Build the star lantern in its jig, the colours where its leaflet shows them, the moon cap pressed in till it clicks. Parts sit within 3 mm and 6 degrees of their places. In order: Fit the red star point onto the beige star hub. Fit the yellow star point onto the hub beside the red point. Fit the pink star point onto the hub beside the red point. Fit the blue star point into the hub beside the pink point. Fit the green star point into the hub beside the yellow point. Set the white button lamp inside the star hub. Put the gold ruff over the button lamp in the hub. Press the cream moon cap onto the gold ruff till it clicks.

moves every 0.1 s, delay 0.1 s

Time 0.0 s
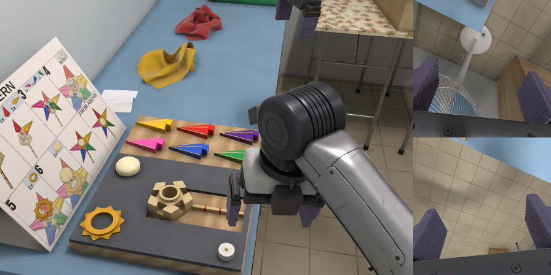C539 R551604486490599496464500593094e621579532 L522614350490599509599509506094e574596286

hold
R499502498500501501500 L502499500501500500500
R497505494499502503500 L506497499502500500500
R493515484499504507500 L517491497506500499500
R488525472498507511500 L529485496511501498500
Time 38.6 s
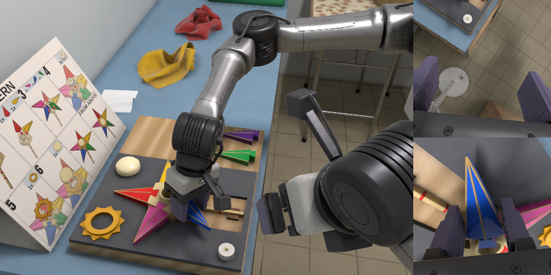C539 R491661393490599491427486433043e527604471 L529593335487582556597500522094e585594257

R500502499
R500504499
R500505500
R500504501
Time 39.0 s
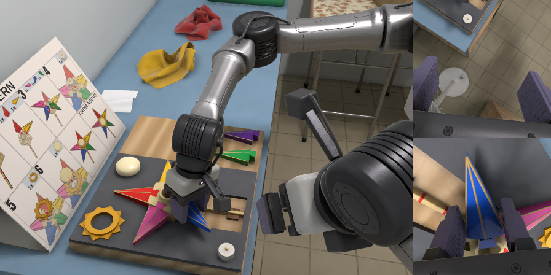C539 R491662392490599491427486433043e527604471 L529593335487582556597500522094e585594257

R500502502
R501501502
R501501502501500499500
R501501502502500498500
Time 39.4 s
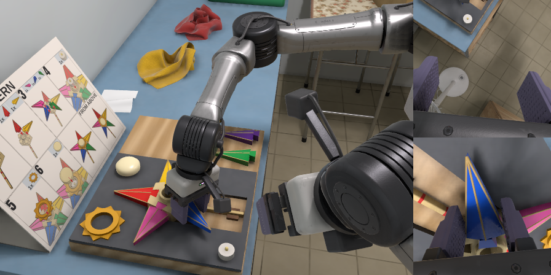C539 R491663393490599491427487433043e527605472 L529593335487582556597500522094e585594257

R501503501503500497500
R500505500504500496500
R500506500505500495500
R500506499504500495500
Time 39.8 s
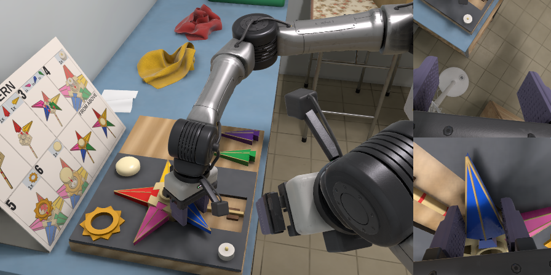C539 R491664393495600496427493432043e527605469 L529593335487582556597500522094e585594257

R500506499503500496500
R500506500502500498500
R500505500501500499500
R500504500
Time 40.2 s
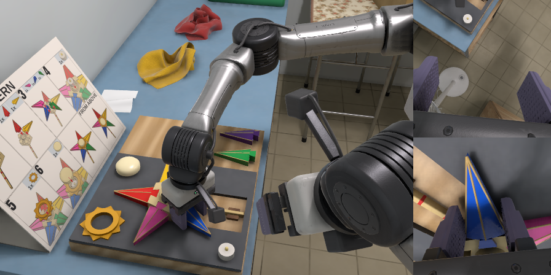C539 R491667393499600500427499432043e527606465 L529593335487582556597500522094e585594257

hold
hold
R500500500
hold
R500500500500500500511
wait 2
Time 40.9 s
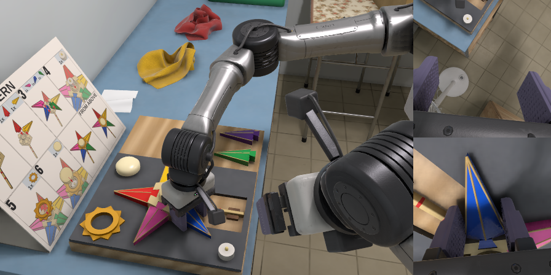C539 R491667393499600500427499432043e527607465 L529593335487582556597500522094e585594257

hold
hold
hold
R500496500
R500489500
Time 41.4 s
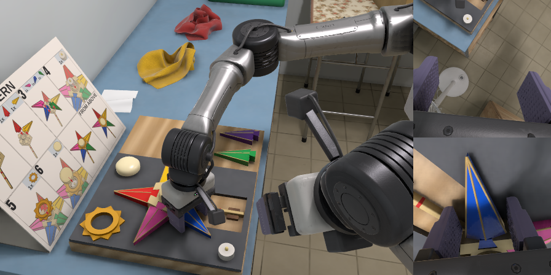C539 R491667393499600500427500432054e527607465 L529593335487582556597500522094e585594257

R500481501500501500508
R501476502500504500500
R503478507500510500500
R508487514500520500500
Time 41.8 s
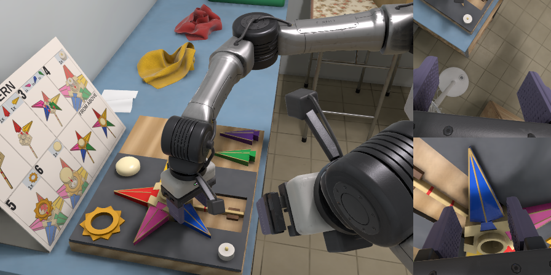C539 R491659394499600500424499435060e527603466 L529593335487582556597500522094e585594257

R512497521500529500500
R515500524500535500500
R516500526500538499500
R516500527500540499500
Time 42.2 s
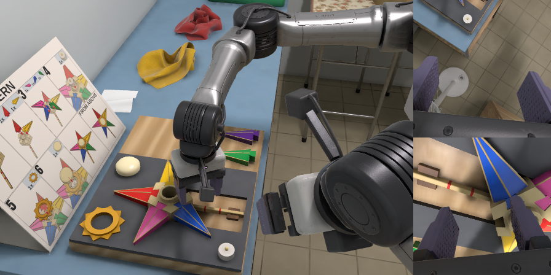C539 R496657402499600500404499472062e527601476 L529593335487582556597500522094e585594257

R515500527500540500500
R516500527500540500500e507496529
R516500527500540499500e508498528
R516500527500540499500e510500530
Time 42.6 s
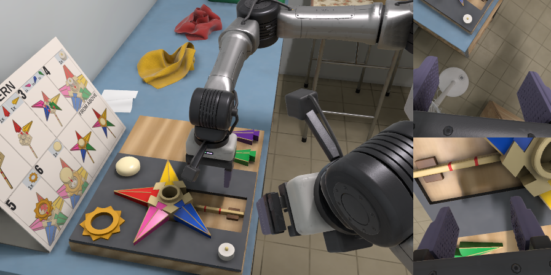C539 R504657415499600500406500535062e531601491 L529593335487582556597500522094e585594258

R516501527500539500500
R516501527500540500500
R516500527500540500500
R516500527500540499500
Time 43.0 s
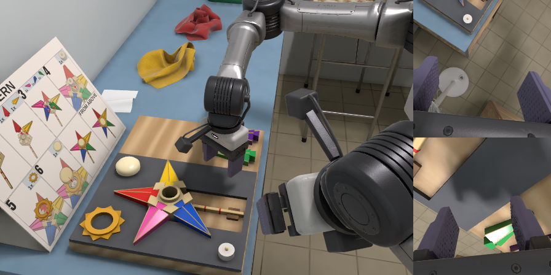C539 R509657425499600500434500575062e534602500 L529593335487582556597500522094e585594257

R516500527500539499500
R516500527500539499500
R515501526500538500500
R514504524500536500500e515500522
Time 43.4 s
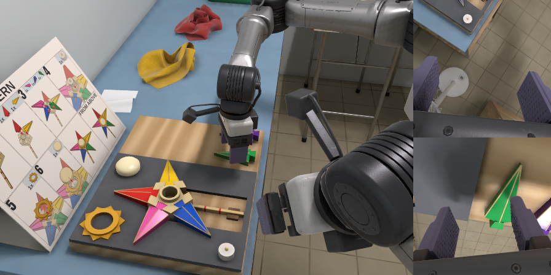C539 R517657437500600500491500600062e542603514 L529593335487582556597500522094e585594257

R511505519500529500500
R507505512500518500500
R504503505500508500500
R501502502501503499500
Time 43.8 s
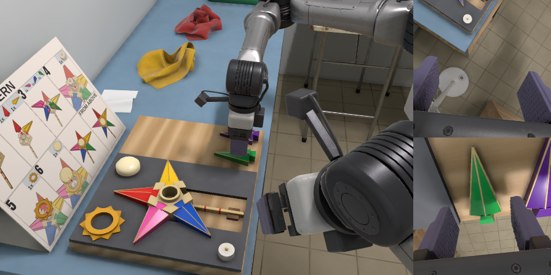C539 R520659443499600500521501598062e546604520 L529593335487582556597500522094e585594258

hold
R500500500500500500500
hold
R500500500
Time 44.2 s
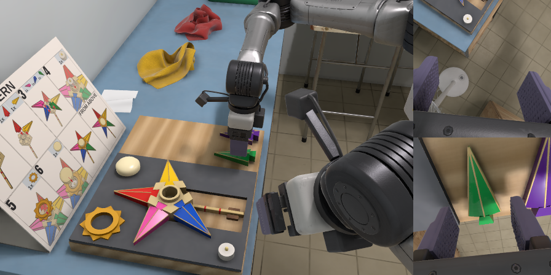C539 R520659443500600500521500598062e546604520 L529593335487582556597500522094e585594258

R500503499500499500496
R500508499
R501515499500498500500
R501522499
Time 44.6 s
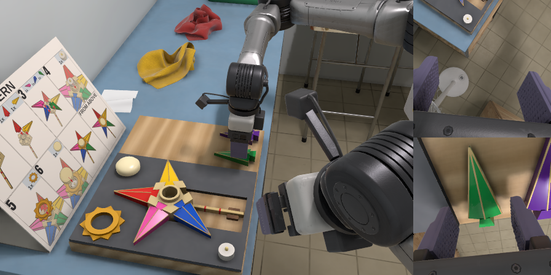C539 R520662443500600500520500598060e546605519 L529593335487582556597500522094e585594258

R500522499
R500516500
R500507500
hold
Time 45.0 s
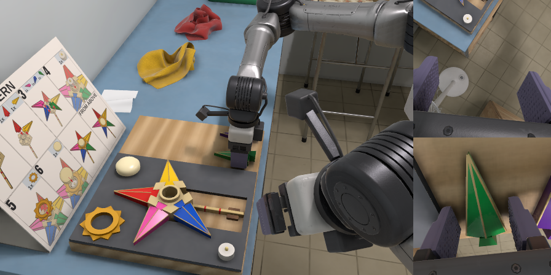C539 R520669442500600500519500598058e546609519 L529593335487582556597500522094e585594258

hold
R500500500500500500460
R500500500500500500460
R500500500500500500460
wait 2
R500500500500500500460
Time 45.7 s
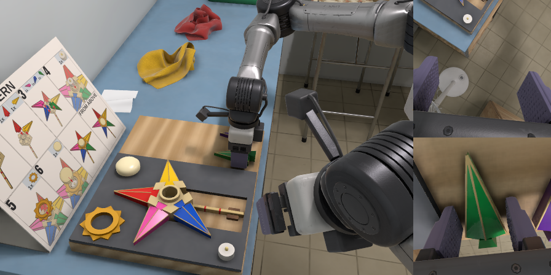C539 R520669442500600500519500598049e546609519 L529593335487582556597500522094e585594258

R500500500500500500490
R500500500500500500490
R500500500500500500490
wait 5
R500492500
R499483500
R499472500500498500500
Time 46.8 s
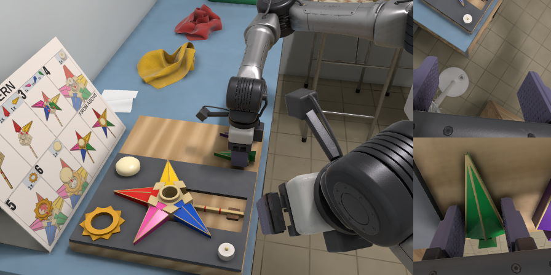C539 R520668442500600500519500598044e546609519 L529593335487582556597500522094e585594258

R499469499500494499500
R496476496501485500500
R493488493501475500500
R492497490501467500500e491492489
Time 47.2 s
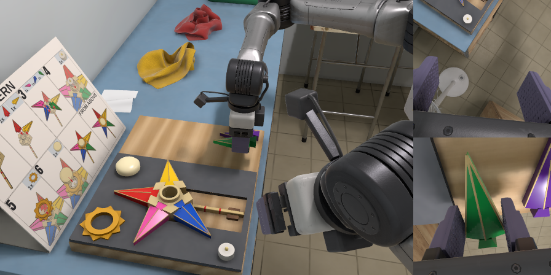C539 R520657442500600500509500600044e545603519 L529593335487582556597500522094e585594258

R491499489501463500500
R491500489502462501500
R491500489501461501500
R490500489501461501500
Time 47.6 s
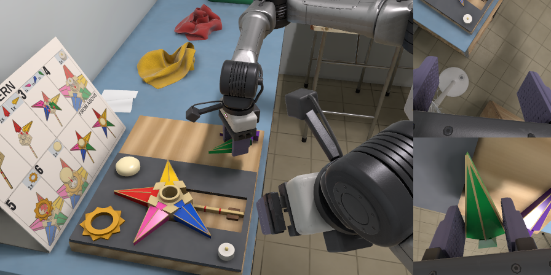C539 R516656438499600502460498592044e542601514 L529593335487582556597500522094e585594258

R490500489501461501500
R490500489501462502500
R491500489501461502500
R491500489501461501500e494494490
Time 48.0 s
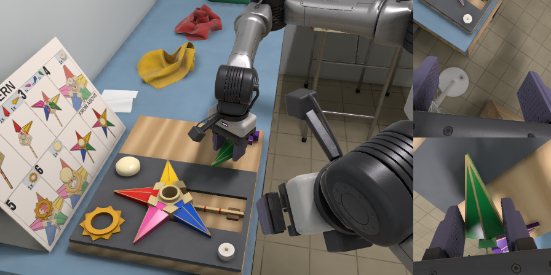C539 R512656433496600502418496557044e539600509 L529593335487582556597500522094e585594258

R490500489500461501500e494494489
R490499489500461501500
R490500489500461502500
R491500488500461502500
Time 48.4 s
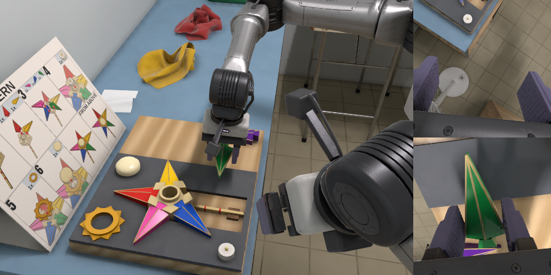C539 R508656428494600500400494505044e536598505 L529593335487582556597500522094e585594258

R491500488499461502500
R491499488499461501500
R491500488499461501500
R491500488499461501500
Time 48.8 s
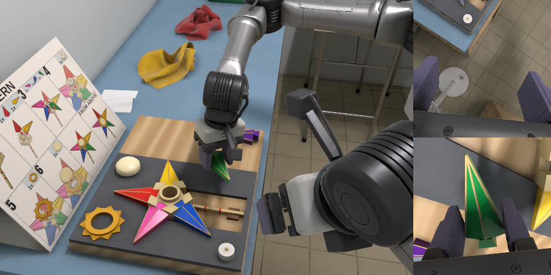C539 R504656423493600495417491445044e534598501 L529593335487582556597500522094e585594258

R491500488499461501500
R491500489499461501500
R491500489499461501500
R492500488498461501500e496498490
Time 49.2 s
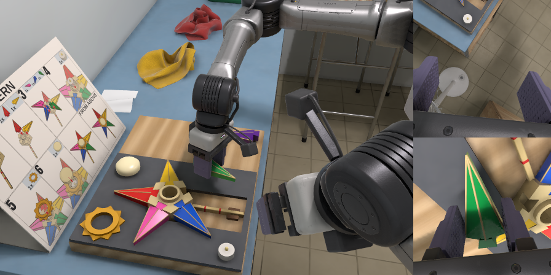C539 R500656418496599490458489410044e533599497 L529593335487582556597500522094e585594258

R492499488498461501500e495500487
R491499489498461501500e495502486
R492500489499462500500
R494501491499468500500
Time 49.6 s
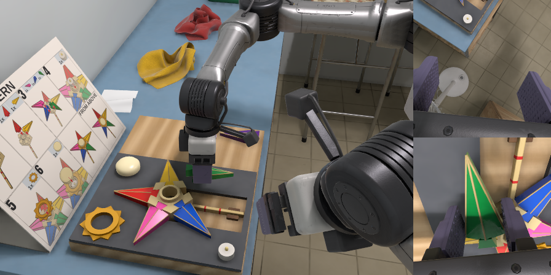C539 R497656413501599487512487402044e531599491 L529593335487582556597500522094e585594257

R496502493499476500500
R497506497500486500500
R499510499500494500500
R500510500500498500500
